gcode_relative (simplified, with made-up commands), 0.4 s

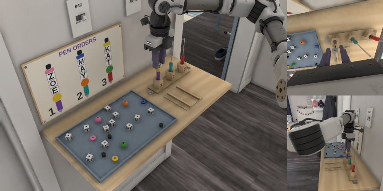R 700 38 120, -1 0 -100, 5 -100 0, 29. Camera 170 684 670, 52 -56 -65, -73 -68 -1

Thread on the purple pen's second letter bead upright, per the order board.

G91 G1 X0.2 Y0.4 Z46.9
